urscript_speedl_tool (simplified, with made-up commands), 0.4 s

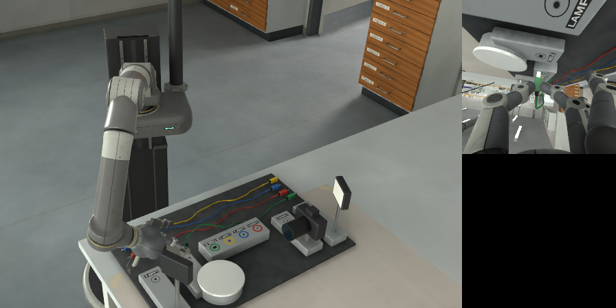R -98 1163 1191, 67 60 43, -60 11 79, 8, tips 0 -19 175, 30 94 176, 0 12 178, -30 95 176. Base. Camera 1285, 2 57 82, 100 -4 0

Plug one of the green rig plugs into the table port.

speedl(in_tool([0.046, 0.001, 0.039, -0.01, -0.14, 0.01]), a=5)
rq_move(255)
set_thumb([0.000, -0.015, 0.007])
set_index([0.000, -0.003, 0.003])
set_middle([0.000, 0.027, 0.014])
set_ring([0.000, -0.003, 0.002])
set_base([0.000, 0.000, 0.000])
